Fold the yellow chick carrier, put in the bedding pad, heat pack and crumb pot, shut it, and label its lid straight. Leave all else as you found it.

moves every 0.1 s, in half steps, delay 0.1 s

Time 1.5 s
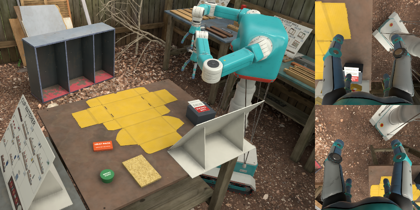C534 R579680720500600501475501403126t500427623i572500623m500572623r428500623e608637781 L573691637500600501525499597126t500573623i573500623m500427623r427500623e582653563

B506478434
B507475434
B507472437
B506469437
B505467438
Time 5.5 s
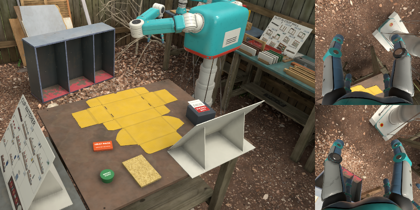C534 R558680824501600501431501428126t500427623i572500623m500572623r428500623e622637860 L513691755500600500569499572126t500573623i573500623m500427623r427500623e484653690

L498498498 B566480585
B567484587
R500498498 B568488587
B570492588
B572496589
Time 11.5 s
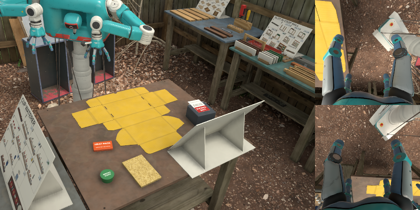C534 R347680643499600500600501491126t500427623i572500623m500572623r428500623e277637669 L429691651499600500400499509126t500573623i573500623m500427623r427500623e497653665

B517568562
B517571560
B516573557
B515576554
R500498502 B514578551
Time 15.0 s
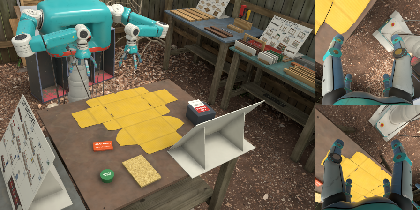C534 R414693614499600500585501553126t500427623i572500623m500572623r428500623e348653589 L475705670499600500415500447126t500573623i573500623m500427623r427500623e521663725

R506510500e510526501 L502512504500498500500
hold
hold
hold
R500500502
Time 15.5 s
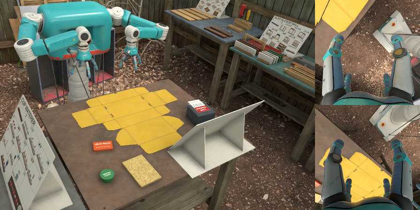C534 R415695614499600500584501554126t500427623i572500623m500572623r428500623e350659589 L476707671499600500416499446126t500573623i573500623m500427623r427500623e522667726

L500498502
Lt500506498i506500498m500494498r494500498
Lt500517491i517500491m500483491r483500491
Lt500526482i526500482m500474482r474500482
Lt500524479i525500479m500475479r475500479
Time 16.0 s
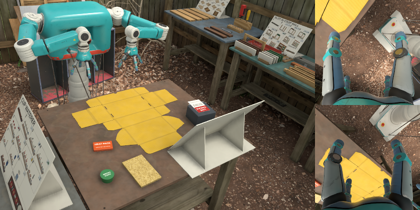C534 R415696614499600500584501554126t500427623i572500623m500572623r428500623e350659589 L476707671499600500416499446126t500585618i584500618m500416618r416500618e522667726

Lt500516484i517500483r483500483
Lt500507492i509500490m500491490r491500490
hold
hold
hold
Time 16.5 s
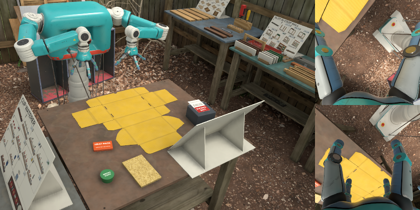C534 R415696614499600500584501554126t500427623i572500623m500572623r428500623e350659589 L476707671499600500416499446126t500604601i603500601m500396601r397500601e522667726

hold
L496498500500500502500
L490502499502498506500
L480504501503498514500
L470506500505496522500e498506500
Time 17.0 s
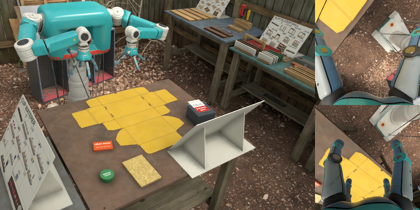C534 R415696614499600500584501554126t500427623i572500623m500572623r428500623e350659589 L475707670497600501416498446126t500604600i604500600m500396600r396500600e521668725

L460508497506494530500e498506500
L452508495507492539500e496516502
L444504492509488545500e494522500
L439496488511484551500e494524502
L435490480512478559500e494526504
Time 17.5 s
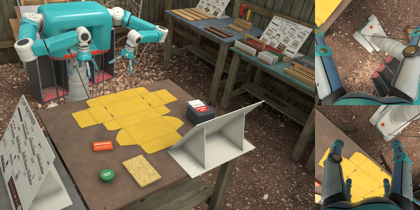C534 R415696614499600500584501554126t500427623i572500623m500572623r428500623e351659589 L461709669462592506426474438126t500604600i604500600m500396600r396500600e521671726

L434480470512472565500e492530503
L441470460514466567500e492532505
L452460445515460571500e490532503
L467454430517454573500e488534503
L490450413517446573500e488534505
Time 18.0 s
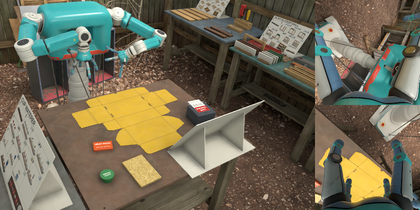C534 R415696614499600500584501554126t500427623i572500623m500572623r428500623e351659589 L445701657414552496474451417126t500604600i604500600m500396600r396500600e518679726

L517448397519438573500e489530507
L546454383519432569500e490526503
L574460375520428563500e490520497
L603470370518424555500e494508494
L627480374519420545500e499496488
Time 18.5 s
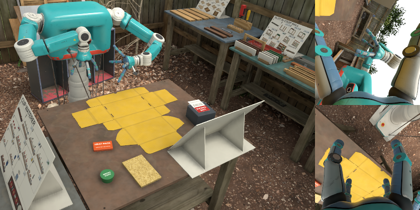C534 R415696614499600500584501554126t500427623i572500623m500572623r428500623e351659589 L456688625416499445553476419126t500604600i604500600m500396600r396500600e515686726

L640484385520420535500e503486482
L645488399521424523500e505476478
L648488416523428514500e508466474
L645486435526432508500e508458474
L637486453526436504500e508452474
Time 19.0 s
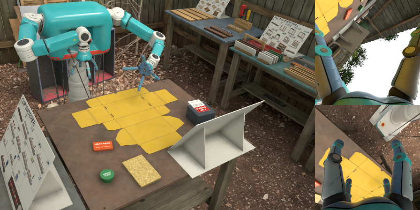C534 R415696614499600500584501554126t500427623i572500623m500572623r428500623e351659589 L496687596472501404596506472126t500604600i604500600m500396600r396500600e516681720

L628484470528440502500e508450474
L619492486536446502500e508448476
L606492501536452502500e505450478
L587492512536458504500e503452484
L573492521534464506500e501458482
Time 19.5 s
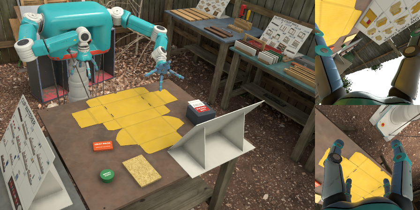C534 R415696614499600500584501554126t500427623i572500623m500572623r428500623e351659589 L530686591521529407597508524126t500604600i604500600m500396600r396500600e518668714

L560494528534470506500e501460486
L548494531532474506500
L536494530528478508500
L526492530526482508500
L520492529522486507500
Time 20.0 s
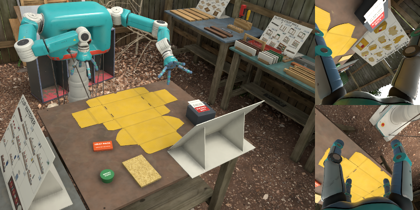C534 R415696614499600500584501554126t500427623i572500623m500572623r428500623e351659589 L544686599539556427587503549126t500604600i604500600m500396600r396500600e519657711

L512492525518490505500
L507494518514494505500
L503494512510496505500
L501496508
L500496504502498500500
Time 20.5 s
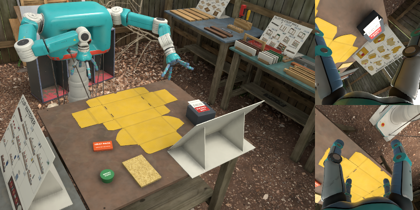C534 R415696614499600500584501554126t500427623i572500623m500572623r428500623e351659589 L547685604541567438583500556126t500604600i604500600m500396600r396500600e518653710

hold
hold
hold
hold
hold
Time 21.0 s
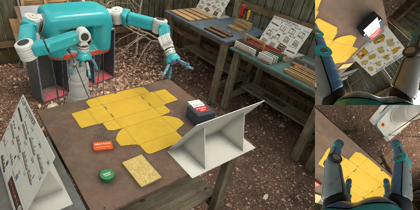C534 R415696614499600500584501554126t500427623i572500623m500572623r428500623e351659589 L547685604542567439583500556126t500604600i604500600m500396600r396500600e518652710

L498496502
L498494502
hold
hold
hold
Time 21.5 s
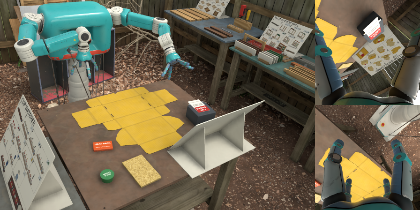C534 R415696614499600500584501554126t500427623i572500623m500572623r428500623e351659589 L547685604542567439583500556126t500604600i604500600m500396600r396500600e518652710

Rt500499500i501500500m500501500r499500500
Rt500492496i508500496m500508496r492500496
Rt500481489i519500489m500519489r481500489
Rt500474481i527500481m500527481r473500481
Rt500477480i525500479m500525479r475500479
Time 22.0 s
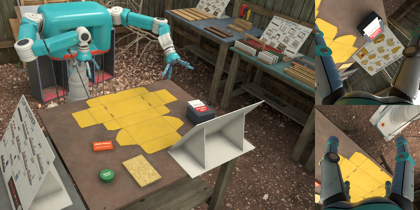C534 R415696614499600500584501554126t500414616i585500617m500585617r415500617e351659589 L547685604542567439583500556126t500604599i604500600m500396600r396500600e518652710

Rt500486486
hold
hold
hold
R514502463490498493500t500501502i501500500m500500501r500500501e488476495 L500506500t500498502i500500501m500500501r500500501
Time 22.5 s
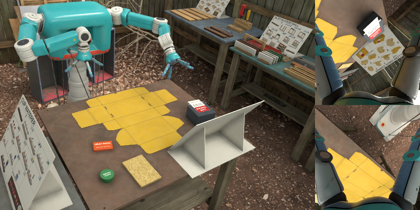C534 R415696614499600500584501554126t500396600i604500601m500604600r396500600e351659589 L547685604542567439583500556126t500604599i604500600m500396600r396500600e518652710

R529506424481498487500t500503503i495500505m500495505r505500505e482468493 L500514500t500497504i495500506m500505506r505500506
R536506408477500482500t500501502i497500503m500497503r502500503 L502520498t500499501i497500503m500503503r503500503
R536506410477500482500t500505503i495500504m500495504r505500504 L502520496t500495504i495500505m500505505r505500505
R536506410475500484500t500505503i495500503m500495503r504500503 L502516496t500496503i495500504m500505504r505500504
R536508410475500484500t500506504i494500504m500494504r505500503 L500518498t500492506i495500504m500505504r505500504
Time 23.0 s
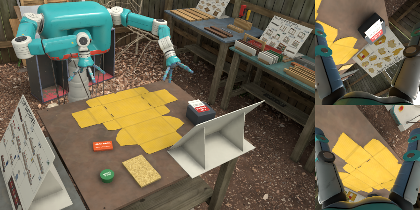C534 R424698593511598483584500554126t500403608i596500608m500597608r404500608e348655588 L548690603542567439583500556126t500599605i599500606m500402606r401500606e518654709

R536508412477498482500t500505502i495500503m500495503r502500500 L502518498t500495503i495500503m500504503r505500503
R536508410477498482500t500509506i495500504m500495504r499500498 L502518498t500493505i495500503m500505502r505500503
R536506410475500484500i495500504m500495504r497500497 L502518498t500492507i495500504m500505503r505500504
R536506412475500484500t500506504i495500503m500495503r497500496 L502518496t500490508i491500506m500508505r509500506
R536506412475500482500t500505504i493500505m500493505r490500491 L502518496t500494504i495500503r505500503
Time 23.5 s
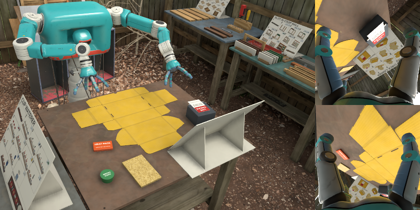C534 R433700570524590464583500555126t500412613i588500613m500589613r410500614e349657589 L548695603542567439583500556126t500590612i591500611m500410612r409500611e517657708

R536508410477500482500t500504503i494500504m500494504r485500485 L500518498t500492505i492500505m500508506r508500505
R536508412477500484500t500504503i495500503m500495503r487500487 L502518498m500504503
R538508412475498484500t500505503i494500503m500494503e527512510 L502518498t500492505i492500505m500507505r508500505
R538508412475498482500i495500503m500495503e533512512 L502518496t500496502i491500506r509500506
R533506418477500482500t500504503 L502516498t500498501i496500502m500505503r504500502
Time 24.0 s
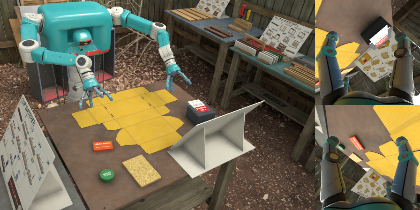C534 R444703545536576446583500556126t500419618i580500618m500580618r397500601e354661591 L549701601541567439583500556126t500579620i581500618m500418617r419500618e516660706

R521504451487500489500i497500502m500497502 L500508500t500499501i496500502m500506503r504500502
R507500484t500503502i496500502m500496502 Lt500499501i497500502m500505503r503500502
Rt500506502i492500503m500492503r505500506 Li499500501m500503501r501500501
Rt500518505i474500507m500474507r517500515 Lt500491503i486500505m500515505r514500505
Rt500501500i500500501m500500501r507500506 Lt500499501i499500501m500501501r501500501
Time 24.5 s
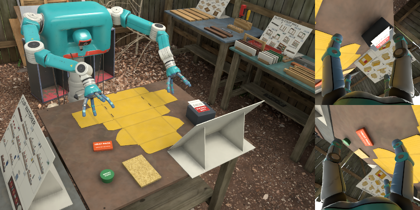C534 R449704533542567439583500556126t500427623i571500623m500572623r399500604e360663593 L549703601542567439583500556126t500575622i574500622m500426622r426500622e516662705

Ri507500498m500507498r505500503
R500496504r498500497 Lt500503499i505500498m500494498r495500498
R500494504r498500497
Rt500499500r497500496
Rr494500494
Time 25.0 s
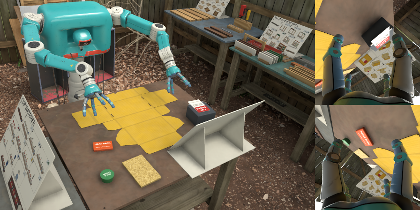C534 R449704533542567439583499556126t500426622i573500623m500573623r410500614e360663593 L549703601541567439583500556126t500574623i573500623m500426623r427500623e516662705

Rt500514504i480500505m500480505r498500498
Rt500528506i458500505m500458505r515500509
Rt500537504i444500499m500444499r530500515
Rt500486496i518500495m500518495r489500490
Rr485500488
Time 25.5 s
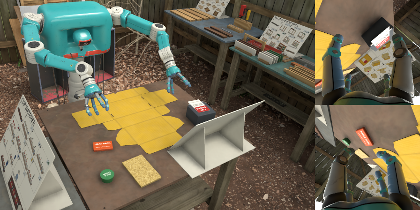C534 R449704533542567439583499556062t500456628i531500627m500531627r429500625e360663593 L549703601541567439583500556126t500574623i574500622m500426622r426500622e516662705

Rt500474494r490500493
Rr495500495
R498516500r504500502 L500518500
R496550498r507500504 L500554498500502498500
R494570496498502500500 L500576496
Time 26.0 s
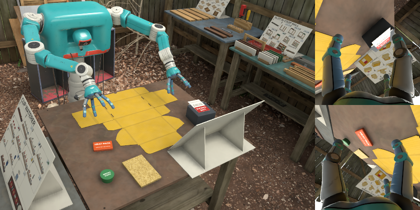C534 R449706533542567439583499556126t500426622i573500623m500573622r416500616e360664593 L550707601542567439583500556126t500574623i574500622m500426622r426500622e515662705

R496566496498502500500r507500504 L500572496
R498552500r505500503 L498556500
R498540502r504500502 L500540502
R498524502 L500524502
Rr502500501 L500514502
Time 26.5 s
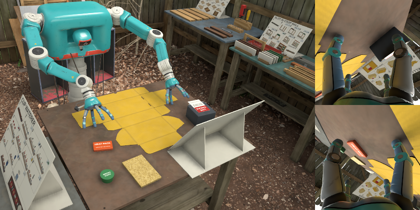C534 R448721532542566438583500556126t500426622i572500623m500574622r425500622e362672596 L550722600541567438583500555126t500574623i572500623m500426622r426500622e512671703

R500510500i503500499 Li503500499
Li505500498
Ri505500498 L502510498498500500500i506500498
Ri506500498 Li507500498
Ri507500498 Li508500497
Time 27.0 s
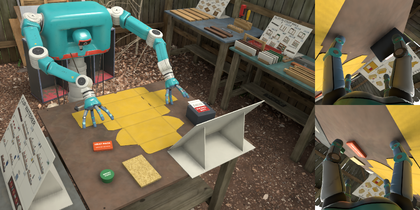C534 R448722532541567438583500556126t500426622i570500624m500574622r426500622e362672596 L549722600541567438583500555126t500574623i570500624m500426622r426500622e512671702

R496508504i508500497 L496510506i508500497
R489506517i509500497 L489510517i509500496
R478506533 L478508533i511500495e521500541
R469504544i514500494 L469504546i516500493
R465504550i515500493 L466504554i518500493
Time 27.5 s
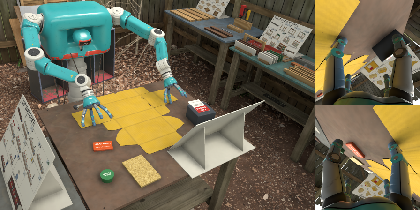C534 R445722537542567438583500556126t500426622i567500626m500574622r426500622e357673594 L546723604541567438584500555126t500574623i566500625m500426622r426500622e514671707

R465506552i516500492 L466506556i518500492
R464506554i517500492e453502489 L464508556i518500491
R462504554i518500491e454502491 L464508558i519500490
R462506554i519500490e456506493 L464508558i520500489
R465506552i519500490e460510495 L464508556i520500489
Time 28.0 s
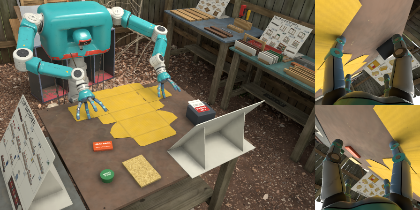C534 R436721550542566438583500556126t500426622i570500624m500574622r426500622e344674591 L537722618541566437583500555126t500574623i569500624m500426622r426500622e520671721

R467506548 L467510552502498500500i521500489
R469508544i519500490 L471510546i521500489
R473508538i519500490 L475510540i522500489
R476508534 L478510537
R485488521504500502500t500503502i502500500m500496502r502500501 L482492525502498502500t500499501m500501501r501500501
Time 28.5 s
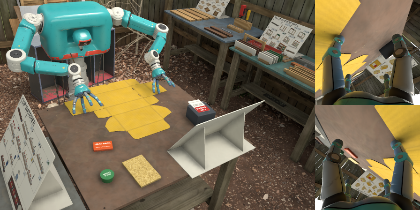C534 R429721561542566438583500556126t500426622i572500623m500574622r426500622e336675590 L530722629542566438583500556126t500574623i572500623m500426622r426500622e522671732

R498452502506502500500t500508503i492500503m500489504r508500503 L488456505504496504500i520500489
R511432491518510495500t500516504i474500506m500476505r521500505 L472444494505490510500t500497501i499500500m500504501r502500501
R510448499537518490500t500527504i456500504m500459503r539500504 L436464498507478520500t500492502i479500509m500510503r509500503
R506474506551526489500t500497498i503500498m500505497r497500498 L405494508510468531500t500484504i465500512m500522505r522500505
R505484508557530488500t500491496i513500495m500514495r489500495 L395506511514464535500t500500499i494500502m500501500r501500500e484514441
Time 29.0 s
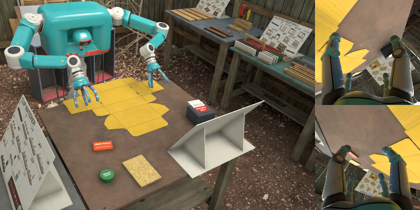C534 R429712562539576448588486546084t500447628i545500628m500544628r452500628e336670588 L519715631540574446575507566122t500568625i573500623m500433625r432500625e522667730

R505486510559530486500t500490496i516500496m500516496r487500496 L393510511514464535500t500496501i489500503m500510502r510500502
R505488510561528486500t500501498m500505497r496500497 L389512511514464535500t500506497i507500497m500491496r491500496
R503490510561530488500t500506499i498500499m500498499r502500499 L391512513514466535500t500499500i497500501m500501500r501500500
R505490508561530488500r503500499 L391510511514466535500t500490501i483500501m500514501r514500501
R505490510559530486500t500506500i497500500m500496500r504500500 L393512511514464535500t500499499i503500499m500497499r497500499
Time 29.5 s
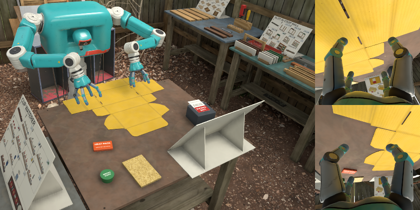C534 R431709565540591486592460503106t500440623i560500624m500560623r440500623e340670589 L490718634527591468545517588114t500565625i563500626m500438626r437500626e516674713

R503490510559530486500i496500500m500496500r504500500 L393512513516464535500t500496500i498500500m500502500r502500500
R503492510559530486500i496500500m500495500r505500500 L417508511512472527500t500507498i511500497m500489497r490500497
R503492508559530486500i496500500m500495500r505500500 L460504505505486512500i506500497m500493497r494500497
R503492510559530486500t500507500i496500500m500495500r505500500
R503492510559530488500t500502500i496500500m500495500r505500500
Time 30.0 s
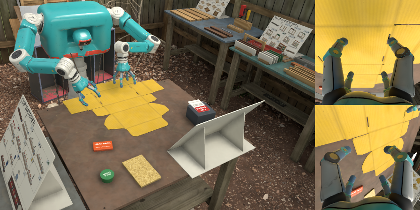C534 R433707569553582522580461455095t500445623i555500623m500554623r446500623e342675591 L470721637513598482520515597117t500566624i564500624m500436624r436500624e508682702

R503492510559530486500t500508500i496500500m500495500r505500500
R503492512559530486500t500501500i496500500m500495500r505500500
R501494508547522489500t500501500i495500500m500496500r505500500
R500496504522510495500t500501500m500497500r503500500
Rt500503500i496500500
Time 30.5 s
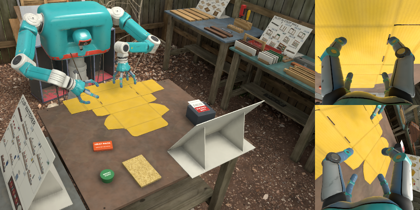C534 R434706571568559543562484423083t500450623i549500623m500547623r453500623e342683594 L470721637513598482520515597120t500567623i566500623m500434623r434500623e508682703

hold
Ri495500500m500495500r505500500
Rt500502500i499500500m500499500r501500500 L498514500508500507500t500498500i499500500m500501500r501500500
Rt500507499i491500499m500491499r509500499 L498544496523498518500
Rt500501500i501500500m500502500r498500500 L498560494527498520500m500501500
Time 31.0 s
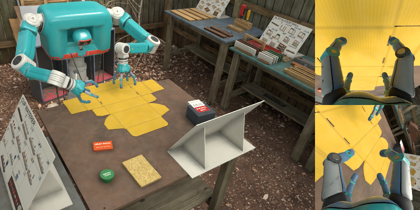C534 R434706572568559543562485423076t500454623i544500623m500544623r456500623e342683594 L470724637509599487519512597118t500566623i565500623m500434623r435500623e507682702

L498554496519500513500
L500538500
L498522502496500498500
R504514500 L498510504489500491500
R516546493498498498500 L498510506483500489500
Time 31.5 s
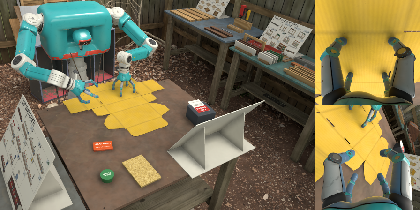C534 R434706572568559543562484423077t500455623i545500623m500545623r455500623e342683594 L469734636503600496518503598117t500566623i565500623m500435623r435500623e504687701

R518552493 L498510506479500487500
R510526497500498500500 L498510506477500484500
R506516498 L498510506481498489500
R510532499 Lt500498500
R520540503 L500514502496500498500
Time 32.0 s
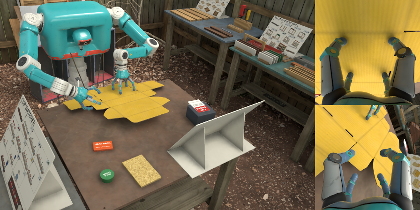C534 R437716570568559543563484424077t500455623i545500623m500545623r455500623e347685596 L469733636513597481519517597118t500566623i565500623m500435623r435500623e506688704

R529526514 Lt500498501i499500501r501500501
R533504520
R529484522e506496498 Lt500497501
R524468524 Lt500497501e502502502
R517458521
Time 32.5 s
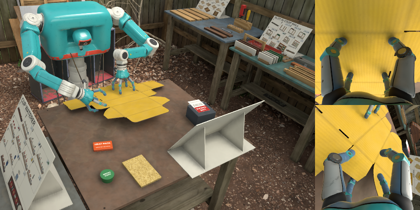C534 R444719575568559543563484424077t500455623i545500623m500545623r454500623e352686598 L469733636513597480520517597118t500566623i565500623m500435623r435500623e506688705

R517458521 Li499500501r502500500
R521466521r502500500
R527486520r504500500 Lt500496501
R531512518r505500500
R533530516r506500500 Lr503500501
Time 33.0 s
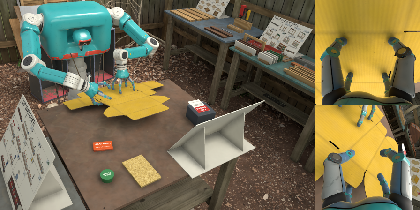C534 R449712580568559543563484424077t500455623i545500623m500545623r451500623e353684597 L469733636513597480520517597118t500566623i565500623m500435623r434500623e506687704

R533534514
R533528514r507500500
R535522518 Lr503500502
R525514520492492495500t500499500i501500500m500501500r504500500 L502516500504500502500
R505510520477478484500 L504518498512500507500t500495501r504500502
